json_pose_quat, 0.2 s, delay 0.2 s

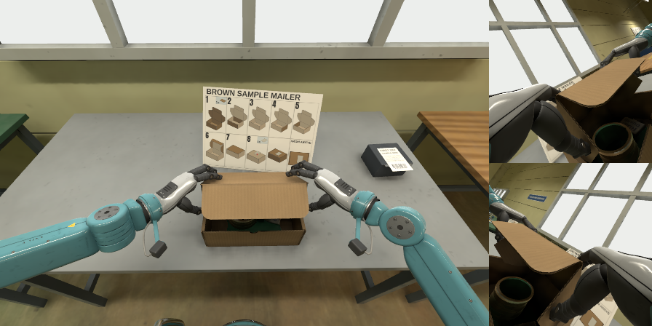R 430 -141 1011, 37 53 -76, 68 40 61, 82, tips 13 -1 124, 21 96 125, 4 95 125. L 424 93 1002, 34 -53 -78, -72 39 -58, 80, tips 14 -2 125, 21 -97 126, 4 -97 125. Base. Head 0 48. Camera 116 0 1466, 67 0 -74, 0 -100 0
{"right": {"position": [0.430, -0.141, 1.011], "rotation": [0.048, 0.427, 0.835, 0.343], "gripper": 0.082, "thumb": [0.013, -0.001, 0.124], "index": [0.021, 0.096, 0.125], "middle": [0.004, 0.095, 0.125]}, "left": {"position": [0.424, 0.093, 1.002], "rotation": [0.029, -0.441, 0.833, -0.332], "gripper": 0.080, "thumb": [0.014, -0.002, 0.125], "index": [0.021, -0.097, 0.126], "middle": [0.004, -0.097, 0.125]}, "base": [0.000, 0.000, 0.000], "head": [0.001, 0.840]}

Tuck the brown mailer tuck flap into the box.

{"right": {"position": [0.396, -0.157, 1.076], "rotation": [0.033, 0.381, 0.820, 0.427], "gripper": 0.096, "thumb": [0.015, -0.012, 0.123], "index": [0.021, 0.106, 0.124], "middle": [0.004, 0.106, 0.125]}, "left": {"position": [0.403, 0.109, 1.013], "rotation": [-0.064, -0.463, 0.841, -0.273], "gripper": 0.096, "thumb": [0.016, 0.013, 0.123], "index": [0.021, -0.107, 0.124], "middle": [0.004, -0.107, 0.125]}}
